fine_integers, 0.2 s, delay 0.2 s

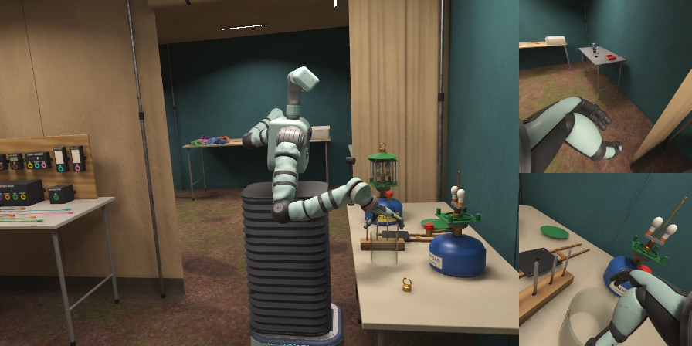R 388 -379 135, -2 33 -94, 100 6 0, 81, tips 13 -23 96, 18 102 96, 3 103 97. L -4 621 388, 65 -19 -74, -8 -98 19, 30, tips 13 -18 104, 18 -61 105, 3 -60 105. Base. Camera 244 -1858 638, -20 96 -18, 98 19 -7
38791,-37868,13520,-19775,-20927,-3381,8060,1296,-2322,9574,1758,10162,9641,347,10295,9738,-364,62110,38768,27517,-65,10234,3006,1276,-1792,10426,1778,-6068,10524,343,-6048,10544,0,0,0

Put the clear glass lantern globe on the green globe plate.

38852,-37899,12619,-19776,-20929,-3382,8060,1291,-2296,9539,1759,10172,9634,348,10292,9745,-355,62097,38776,27524,-66,10226,3023,1288,-1768,10428,1774,-6020,10522,346,-6104,10539,3,-4,3
